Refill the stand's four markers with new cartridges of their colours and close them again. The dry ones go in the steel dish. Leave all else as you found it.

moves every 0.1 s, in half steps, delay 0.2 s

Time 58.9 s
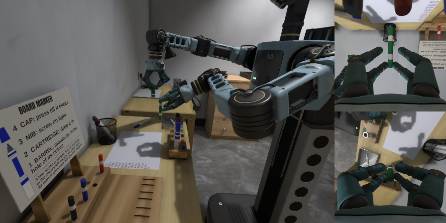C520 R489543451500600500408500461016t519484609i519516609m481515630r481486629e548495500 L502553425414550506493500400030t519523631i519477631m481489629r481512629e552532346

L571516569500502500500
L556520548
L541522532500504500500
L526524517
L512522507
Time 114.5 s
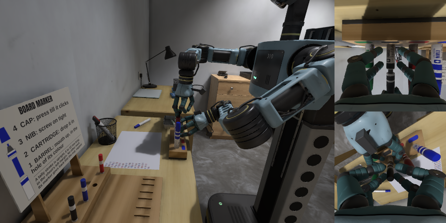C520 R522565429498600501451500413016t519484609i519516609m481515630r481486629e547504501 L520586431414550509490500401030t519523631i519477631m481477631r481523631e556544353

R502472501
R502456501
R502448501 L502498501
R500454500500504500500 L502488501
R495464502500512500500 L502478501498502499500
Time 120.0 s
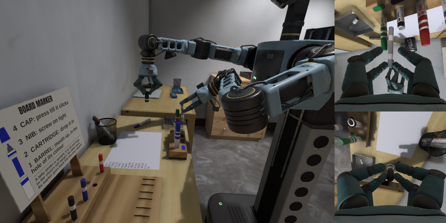C520 R481549448500600500403500474016t519484609i519516609m481515630r481486629e546498490 L526560440430564530457495410030t519523631i519477631m481488628r481512628e550531351

L500528603488544480500e484486562
L489532599488544480500
L481536591488542480500
L477536584490540483500
L478536571493534484500
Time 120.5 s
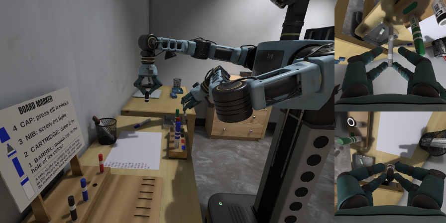C520 R481549448500600500403500474016t519484609i519516609m481515630r481486629e546498490 L528566461451576542431495428030t519523631i519477631m481488628r481512628e546529364

L480532561496528490500
L485526543497518492500
L488518530498512495500
hold
L500504506
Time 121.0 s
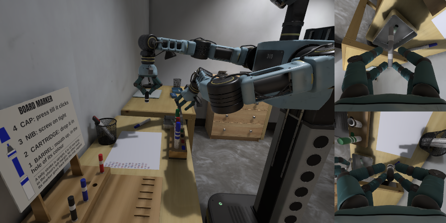C520 R481549448500600500403500474016t519484609i519516609m481515630r481486629e546498490 L524573474467582546418499443030t519523631i519477631m481488628r481512628e546528373

hold
hold
L501512498
L501526498
L500540500
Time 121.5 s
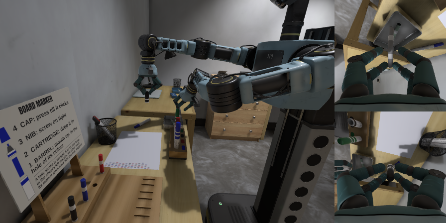C520 R481549448500600500403500474016t519484609i519516609m481515630r481486629e546498490 L523575476469583547416500445030t519523631i519477631m481488628r481512628e546529375

L499544502
L492540514
L484536528
L477534541
L473536545
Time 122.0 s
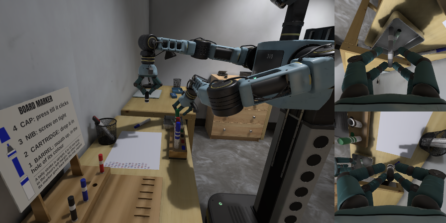C520 R481549448500600500403500474016t519484609i519516609m481515630r481486629e546498490 L522582477469583547416500445030t519523631i519477631m481488628r481512628e547532375

L474540543
L476544538
L482536529
L488528519
L496514511
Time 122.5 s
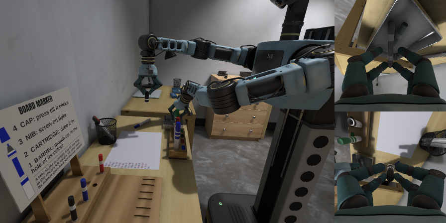C520 R481549449500600500403500474016t519484609i519516609m481515630r481486629e546498490 L516591486470583547416500445030t519523631i519477631m481488628r481512628e550534386

hold
L500500500
hold
hold
Lm500497499r500503499
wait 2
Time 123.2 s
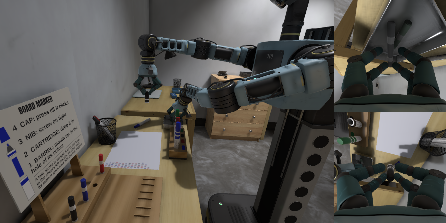C520 R481549449500600500403500474016t519484609i519516609m481515630r481486629e546498490 L515593488469583547416500445030t519523631i519477631m481488628r481512628e552535390

Lm500497500r500503500
Lm500493502r500507502
hold
Lr500504502
Lm500497501r500502501
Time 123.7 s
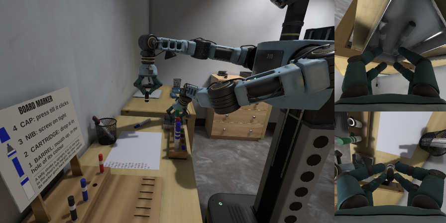C520 R481549449500600500403500474016t519484609i519516609m481515630r481486629e546498490 L515593488469583547416500445030t519523631i519477631m481484628r481516627e552535390

Lm500498501r500501501
Lm500499501r500501501
Lm500499501r500501501
Lm500499501r500501501
Lm500499501r500502501
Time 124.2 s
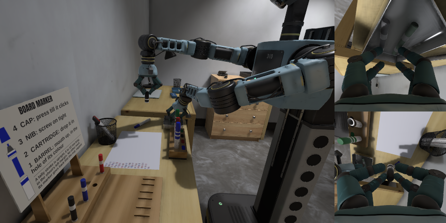C520 R481549449500600500403500474016t519484609i519516609m481515630r481486629e546498490 L515593488469583547416500445030t519523631i519477631m481478630r481522630e552535390

Lr500501501
L503494499
L503484499
L500474494501496503500
L498468488503492503500
L492460471504486506500
L482448452505482509500
L471436426504478510500
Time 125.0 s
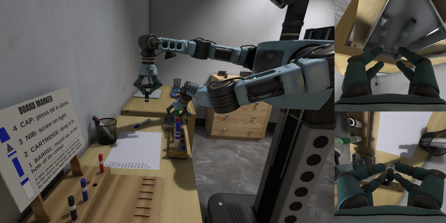C520 R481549449500600500403500474016t519484609i519516609m481515630r481486629e546498490 L515590488468582547417499444030t519523631i519477631m481477631r481522631e551534388

L462428407504478510500e475474412
L458426395505478509500e478470403
L455428387505478509500
L454432383505480509500
L454436378505480509500
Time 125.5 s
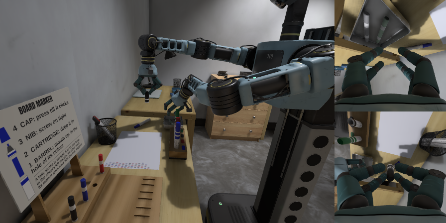C520 R481549448500600500403500474016t519484609i519516609m481515630r481486629e546498490 L509578473456578544426496433030t519523631i519477631m481477631r481522631e547530374

L455442376503480508500
L456448373503480508500
L455454370503480508500
L456462368503482508500
L456470366503482508500
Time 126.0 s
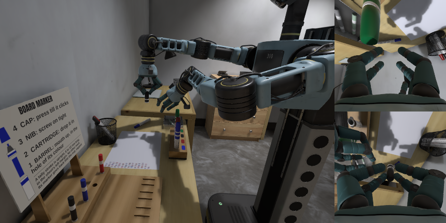C520 R481549448500600500403500474016t519484609i519516609m481515630r481486629e546498490 L499565449446574540437495423030t519523631i519477631m481477631r481522631e547526353

L458480363503480508500
L458488363505480509500e552486407
L461496362505480509500e556486415
L461504362505480509500e560488420
L462512362503480508500e560492429
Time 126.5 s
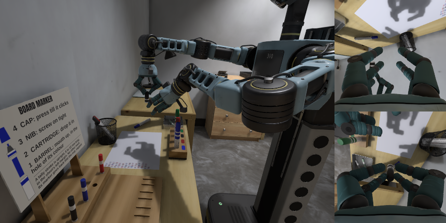C520 R481549448500600500403500474016t519484609i519516609m481515630r481486629e546498490 L490559419436569534449495414030t519523631i519477631m481477631r481522631e558522329

L464520363503480510500e561494438
L466526364503480510500
L468530364505480509500
R504500501 L469534367505480509500
L467534366505480509500
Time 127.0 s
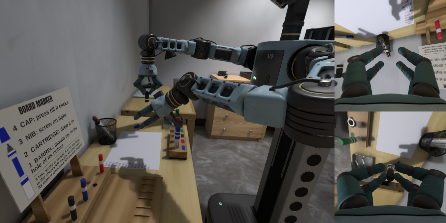C520 R481549448500600500403500474016t519484609i519516609m481515630r481486629e546498490 L482562393428564527460495408030t519523631i519477631m481477631r481522631e568521317

L467536366503480510500
L467538366503480508500
L467536366503478508500
L467534366505478509500
L467532366504478510500
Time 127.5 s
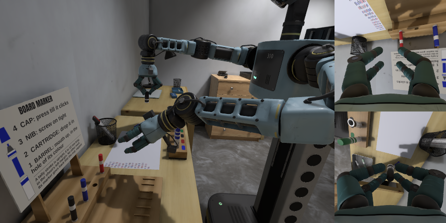C520 R481549448500600500403500474016t519484609i519516609m481515630r481486629e546498490 L474570362421558518475496403030t519523631i519477631m481477631r481522631e580520310

L468532371504480510500
L469528378503480508500
L473524390503482508500
L477518407504484506500
L482512431502488505500
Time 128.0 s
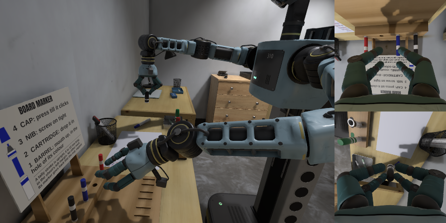C520 R481549448500600500403500474016t519484609i519516609m481515630r481486629e546498490 L468576338416553510488498401030t519523631i519477631m481477631r481522631e583521309

L486506454500490504500
L493504474
hold
L501500496
hold
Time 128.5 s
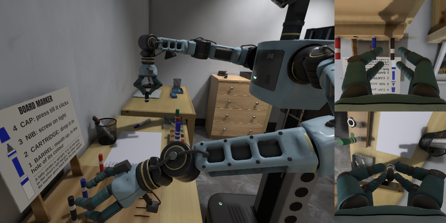C520 R481549448500600500403500474016t519484609i519516609m481515630r481486629e546498490 L464579323414550503496500400030t519523631i519477631m481477631r481522631e582523309

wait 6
L503496503
hold
hold
L503498503
hold
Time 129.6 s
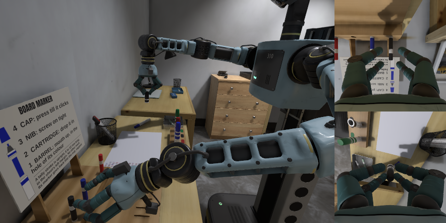C520 R481549448500600500403500474016t519484609i519516609m481515630r481486629e546498490 L464579322413550503497500400030t519523631i519477631m481477631r481522631e582523309

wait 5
L495502502
L486506503502500501500
L473512504
L466516504
L469512503
L480510503
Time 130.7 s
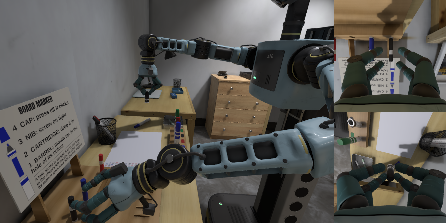C520 R481549448500600500403500474016t519484609i519516609m481515630r481486629e546498490 L462580323413550503496500400030t519523631i519477631m481477631r481522631e580524311

L490502503
hold
L501498503
L501498503
hold
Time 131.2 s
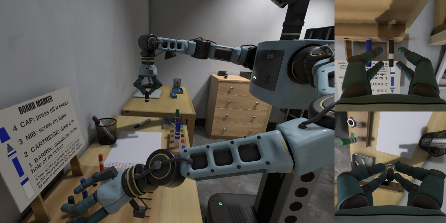C520 R481549448500600500403500474016t519484609i519516609m481515630r481486629e546498490 L457582323413550503496500400030t519523631i519477631m481477631r481522631e575525314

hold
Lm500509501r500490500
Lm500516495r500484495
Lm500516495r500484495
Lm500516494r500485494
Lm500515493r500485493
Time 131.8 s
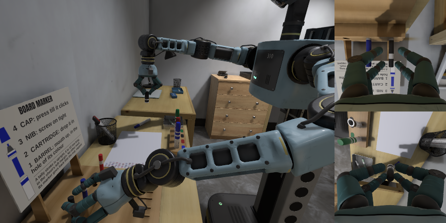C520 R481549448500600500403500474016t519484609i519516609m481515630r481486629e546498490 L457582323413550503497500400030t519523631i519477631m481484631r481516631e575525314

hold
hold
hold
hold
L504486501
L504470501
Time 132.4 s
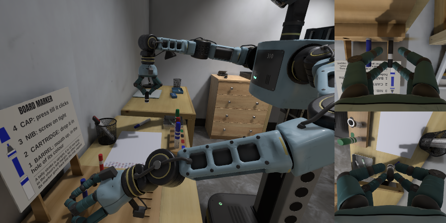C520 R481549448500600500403500474016t519484609i519516609m481515630r481486629e546498490 L457582323413550503497500400030t519523631i519477631m481489629r481511629e575525314

L503454503
L506444507
L513450516
L524458531500502500500
L541466555
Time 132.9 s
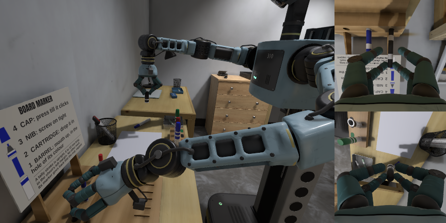C520 R481549448500600500403500474016t519484609i519516609m481515630r481486629e546498490 L457576323413550503497500400030t519523631i519477631m481489629r481511629e576522312

L556466581
L569462603500502500500e531490482
L573456615
L572454621500504500500
L571452625
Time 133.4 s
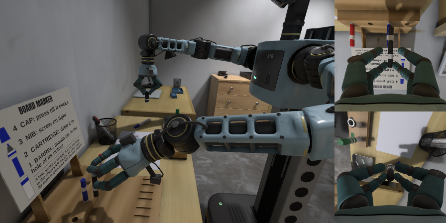C520 R481549448500600500403500474016t519484609i519516609m481515630r481486629e546498490 L468567339414550504496500400030t519523631i519477631m481489629r481511629e583519308

L568450626
L567450628
L565448629
L563448628499502502500
L562450630e446516532
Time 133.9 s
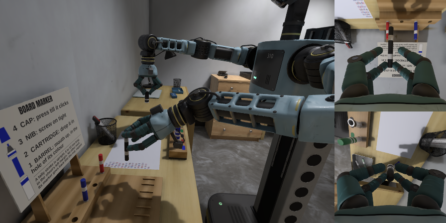C520 R481549448500600500403500474016t519484609i519516609m481515630r481486629e546498490 L481558364414550505495500400030t519523631i519477631m481489629r481511629e583519308

L562452630
L564454631500502500500
L566458632
L568462633500504500500
L572470632e416524591
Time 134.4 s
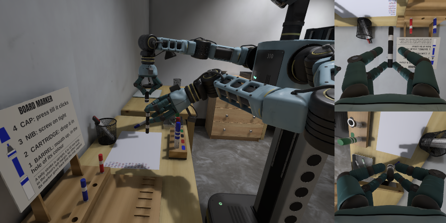C520 R481549448500600500403500474016t519484609i519516609m481515630r481486629e546498490 L492549387414550505494500400030t519523631i519477631m481489629r481511629e574522314

L576480629
L578490628500502500500
L580506622
L581522616500504500500
L575540599
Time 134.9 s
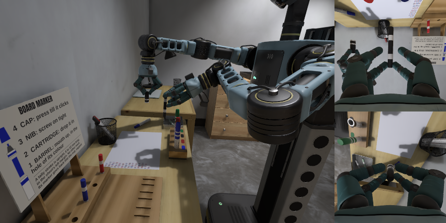C520 R481549448500600500403500474016t519484609i519516609m481515630r481486629e546498490 L507545414414550507492500400030t519523631i519477631m481489629r481511629e557528332

L562554576
L545560550
L528558528502502501500
L514548512
L506536502
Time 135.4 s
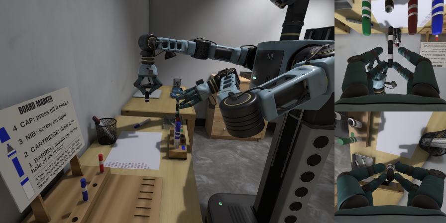C520 R481549448500600500403500474016t519484609i519516609m481515630r481486629e546498490 L519554431414550508491499400030t519523631i519477631m481489629r481511629e551536352

hold
hold
L502502501
hold
hold
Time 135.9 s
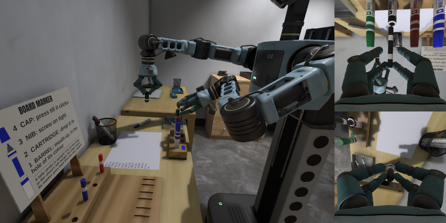C520 R481549448500600500403500474016t519484609i519516609m481515630r481486629e546498490 L520560432414550509490500400030t519523631i519477631m481489629r481511629e553539353

hold
hold
hold
hold
L501498498
hold
hold
L503500499
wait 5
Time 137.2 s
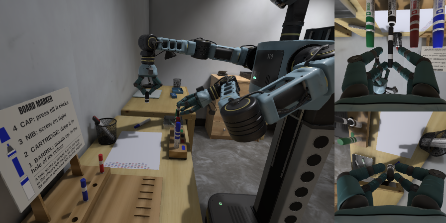C520 R481549448500600500403500474016t519484609i519516609m481515630r481486629e546498490 L520560431414550509490500401030t519523631i519477631m481489629r481511629e553539352

L501500498
L500504496501500498500
L500508496
L501510496
L501512498
L503514499e500498496
L502512501
hold
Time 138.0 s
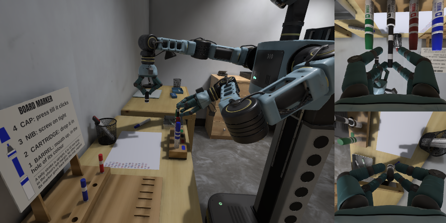C520 R481549448500600500403500474016t519484609i519516609m481515630r481486629e546498490 L520562431414551509490501401030t519523631i519477631m481489629r481511629e554539351

hold
hold
hold
L503510499
L503526499
L503550499
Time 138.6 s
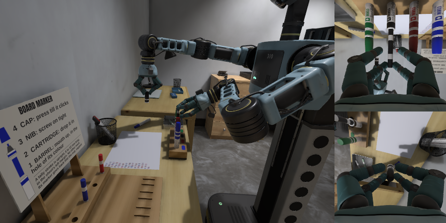C520 R481549448500600500403500474016t519484609i519516609m481515630r481486629e546498490 L520563431414551509490501401030t519523631i519477631m481489629r481511629e553539351

L502570501501500498500
L503576499
L503572499
L503556499
L503538499
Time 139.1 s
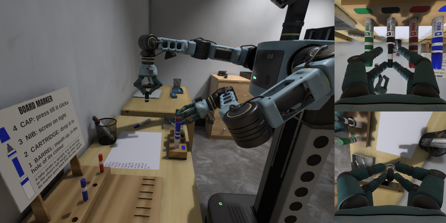C520 R481549448500600500403500474016t519484609i519516609m481515630r481486629e546498490 L520573431414551509490501400030t519523631i519477631m481489629r481511629e556543351

L502520501
hold
hold
hold
hold
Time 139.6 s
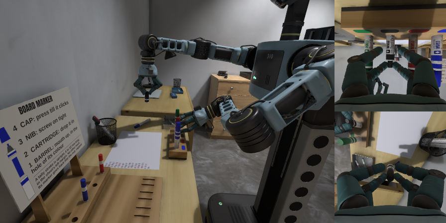C520 R481549448500600500403500474016t519484609i519516609m481515630r481486629e546498490 L520581431414551509490501400030t519523631i519477631m481489629r481511629e558545351

Lm500492499r500508499
Lm500493498r500507498
hold
Lm500490500r500510500
Lm500493502r500507502
L502500501502500501500m500496503r500504503
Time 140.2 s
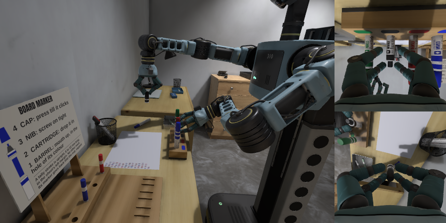C520 R481549448500600500403500474016t519484609i519516609m481515630r481486629e546498490 L520581431415551509490501401030t519523631i519477631m481482627r481518627e558545351

hold
Lm500501502r500499502
L503498499
hold
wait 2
R510500496500496500500 L502510501497500501500
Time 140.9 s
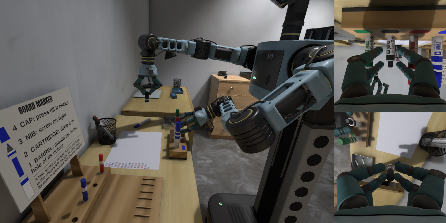C520 R481549448500600500403500474016t519484609i519516609m481515630r481486629e546498490 L520581431414551510490502401030t519523631i519477631m481478631r481522631e558545351

R522500489500490500500 L503520503
R543502478500480500500 L503528503497500503500
R565504468500470500500 L503524503e500502506
R583508460500460500500 L502516501
R596510454499454497500
R603514453499450497500
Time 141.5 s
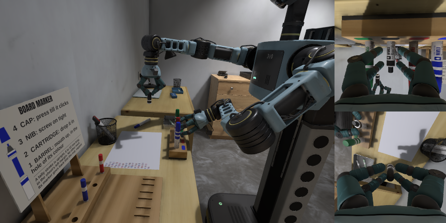C520 R486550445499600500406499465016t519484609i519516609m481515630r481486629e546498494 L520585431414550509490500400030t519523631i519477631m481478631r481522631e558547352

R605518452499450497500
R603520453501450498500
R600520454501450498500
R590518458501452498500
R577516464499456497500
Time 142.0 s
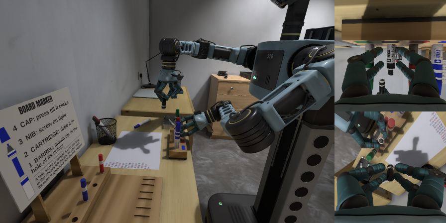C520 R506553436499600500423499436016t519484609i519516609m481515630r481486629e547498501 L520586431414550509490500400030t519523631i519477631m481478631r481522631e558546352

R558514474499462497500
R539514483499470497500
R523520492501478498500
R512526498501486498500
R504528500
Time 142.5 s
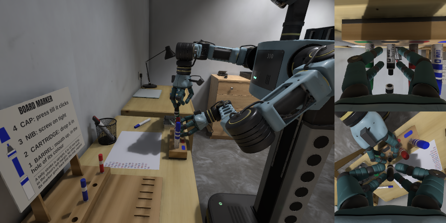C520 R520557429500600500446500416016t519484609i519516609m481515630r481486629e547500501 L520586431414550509490500400030t519523631i519477631m481478631r481522631e558546352

R502526501
hold
hold
R503502499
hold
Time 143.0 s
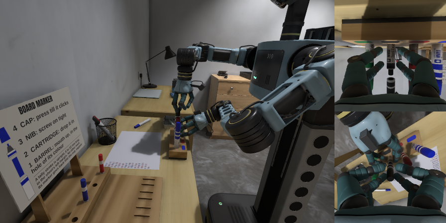C520 R521562429500600500450500413016t519484609i519516609m481515630r481486629e547502501 L520586431414550509490500400030t519523631i519477631m481478631r481522631e558546352

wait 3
R502500501
R501502503499500502500
R501504503
R502506501501500503500
R502508501501500503500
R503510499
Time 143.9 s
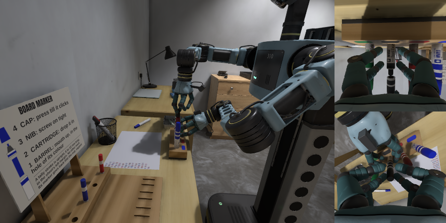C520 R521562429500600500450500413016t519484609i519516609m481515630r481486629e547503501 L520586431414550509490500400030t519523631i519477631m481478631r481522631e558546352

R502510501
R502510501
R502510501
R503512499
R503512499
